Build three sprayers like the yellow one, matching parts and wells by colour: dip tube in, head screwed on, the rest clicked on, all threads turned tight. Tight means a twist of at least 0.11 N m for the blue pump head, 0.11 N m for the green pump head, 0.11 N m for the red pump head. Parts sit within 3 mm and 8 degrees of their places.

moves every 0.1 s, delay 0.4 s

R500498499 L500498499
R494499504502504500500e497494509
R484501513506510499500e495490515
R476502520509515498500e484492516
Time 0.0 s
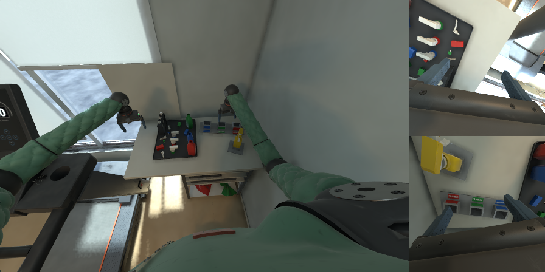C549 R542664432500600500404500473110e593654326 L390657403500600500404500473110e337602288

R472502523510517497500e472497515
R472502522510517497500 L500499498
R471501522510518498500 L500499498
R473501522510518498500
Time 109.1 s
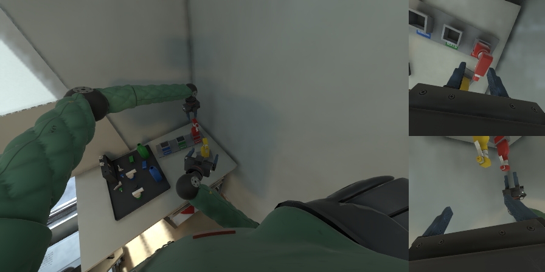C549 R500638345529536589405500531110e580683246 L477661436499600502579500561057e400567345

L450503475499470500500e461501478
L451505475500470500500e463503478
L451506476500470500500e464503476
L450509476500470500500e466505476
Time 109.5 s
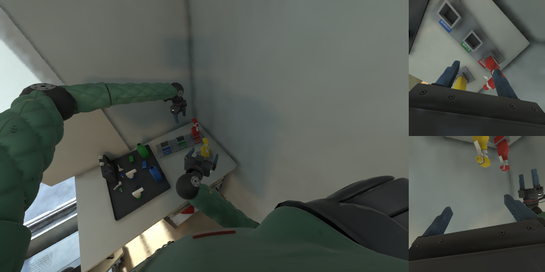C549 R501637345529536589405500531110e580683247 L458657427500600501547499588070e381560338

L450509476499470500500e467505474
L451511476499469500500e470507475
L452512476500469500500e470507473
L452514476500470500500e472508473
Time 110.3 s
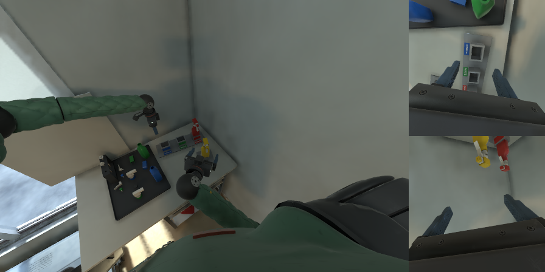C549 R501638345529535589405500531110e581683247 L417665409500600501463499593070e349560317

L466519483499476500500e488513483
L476519487499480500500e494513490
L483519491500484500500e498513495
L493512496500491500500
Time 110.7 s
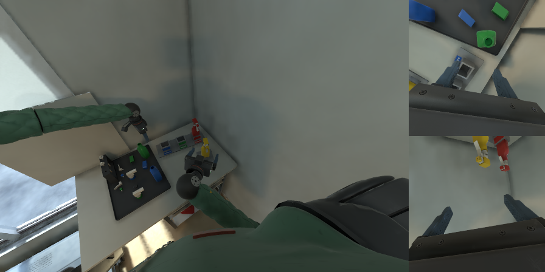C549 R501638345529535589405500531110e581683247 L398673401500600501428499570070e338562305

L499503498
hold
hold
L501498499
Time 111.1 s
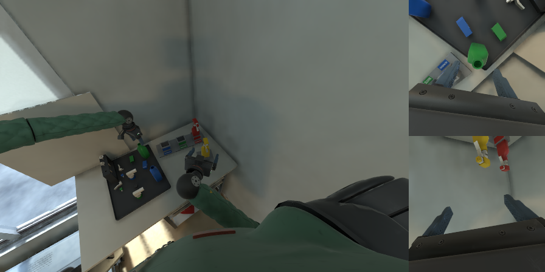C549 R501638345529535589405500531110e582683247 L388681397500600500413500549070e333566299

hold
hold
L502498500
hold
hold
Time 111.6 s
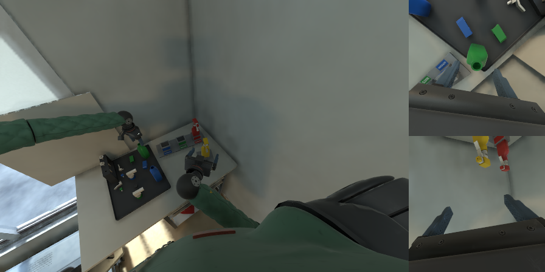C549 R501638345529535589405500531110e581683247 L388682396500600500412500548070e333567299

hold
L502514499500499500500
L501530500500498500500
L501539499e513525510
L501535500e513521510
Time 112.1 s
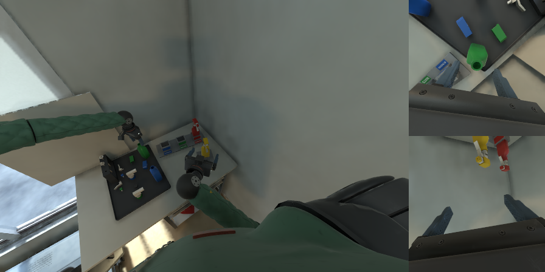C549 R501638345529535589405500531110e581683247 L388682397500600500412500548070e333567299

L502529499
L501523499
L501511499
hold
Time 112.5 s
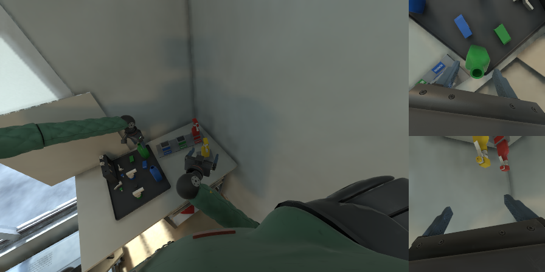C549 R501638345529535589405500531110e581683247 L388692397500600499411501546070e336573301

hold
L501498499501500500482
hold
hold
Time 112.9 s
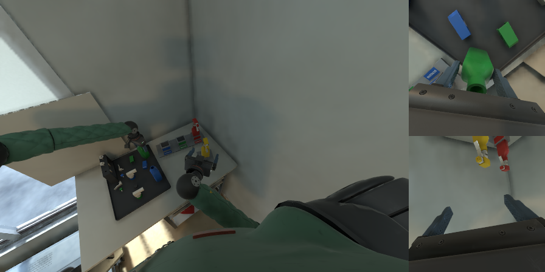C549 R501638345529536589405500531110e581683247 L388702397500600499411500546070e338578302

hold
hold
hold
L503480500500497501500
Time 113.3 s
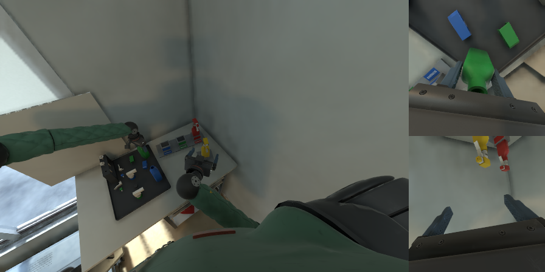C549 R501638345529535589405500531110e581683247 L388702397500600500411500546055e338579302

L507463502500494501500e499484504
L519454509500489500500e503481509
L533462514500485500500e513487519
L545470520500482500500e523495528
L550477524500481500500e529499532
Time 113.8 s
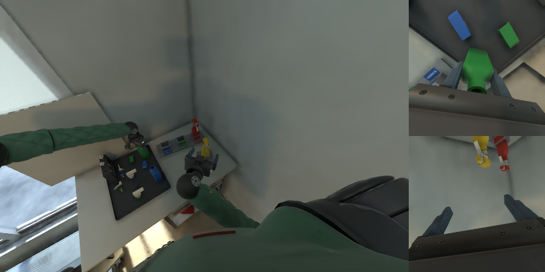C549 R501638345529535589405500531110e581683247 L389700396500600500411500545054e338578302

L553483525500480500500e533504533
L554488524500481500500e535506532
L555490524500481500500e539508533
L556493525500481500500e543510533
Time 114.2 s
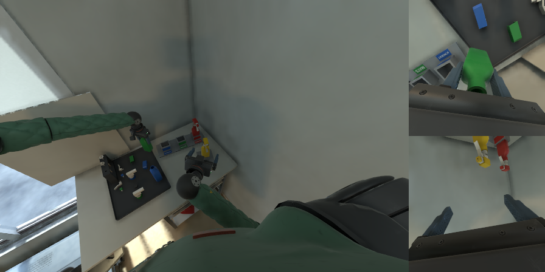C549 R501638345529535589405500531110e582683247 L400685402500600501404500527054e341570307

L555496525500480500500e546511533
L555499524500481500500e548513531
L550502522501483500500e546512528
L545505520501484500500
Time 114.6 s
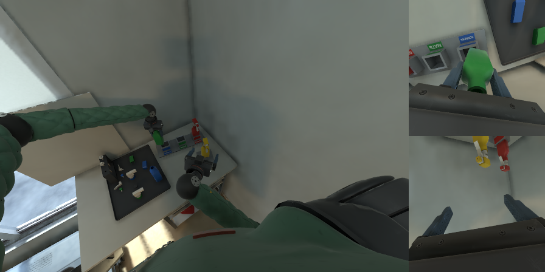C549 R501638345529536589405500531110e581683247 L421680412500600500400500500054e353571319

L534510516501486500500
L526512511500489500500
L513509505500494500500
hold
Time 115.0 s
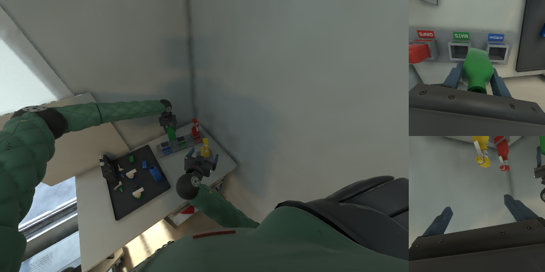C549 R501638345529536589405500531110e581683247 L443680422500600500404500473054e371574331

L499498499
hold
hold
hold
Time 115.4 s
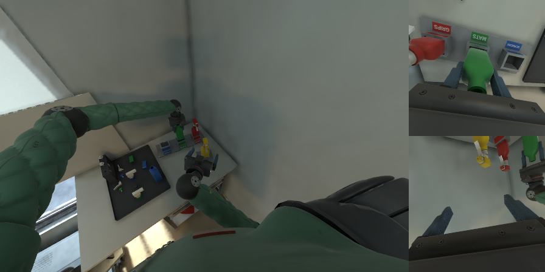C549 R501638345529536589405500531110e580683246 L454684426500600499409499458054e381579335

L499498499
hold
hold
hold
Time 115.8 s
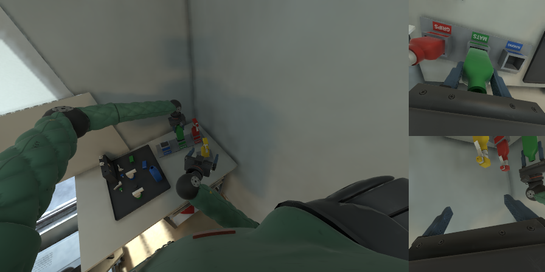C549 R501638345529536589405500531110e580683247 L454684427500600500409500458054e382579335

L499502498
L500505498
L500508499
L500509499
L500514499e511511502
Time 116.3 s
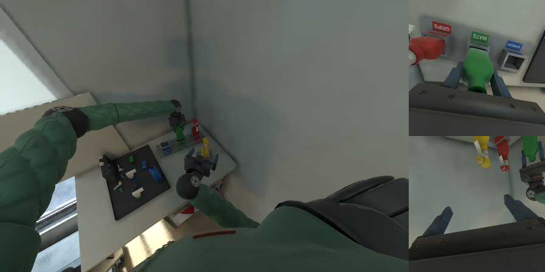C549 R501638345529536589405500531110e580683247 L453684427500600500409500458054e381579335

L501519498501500500500e513513503
L501522499
L500522499
L500517499
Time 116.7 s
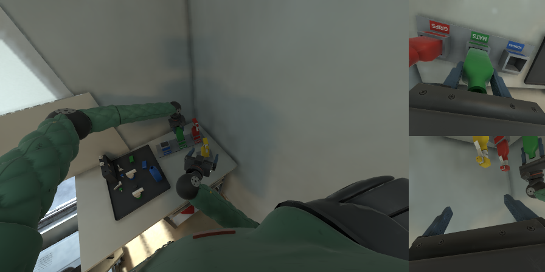C549 R501638345529536589405500531110e580683247 L453689427500600500409500458054e382581335

L499512498
L499504499
hold
hold
